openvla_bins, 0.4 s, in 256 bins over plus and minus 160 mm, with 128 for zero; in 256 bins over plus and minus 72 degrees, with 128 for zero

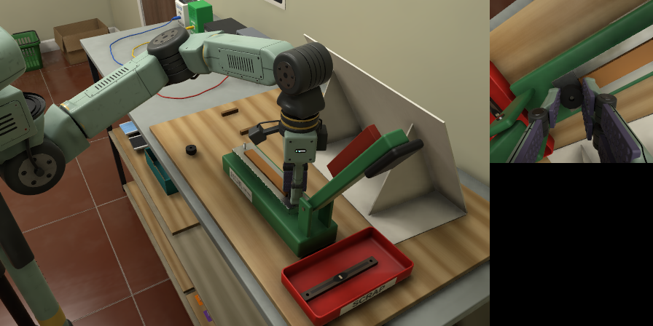R 95 50 798, 3 79 61, 2 -61 79, 25. Camera 638, -3 -79 -61

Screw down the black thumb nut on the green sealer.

128 128 128 129 170 160 45
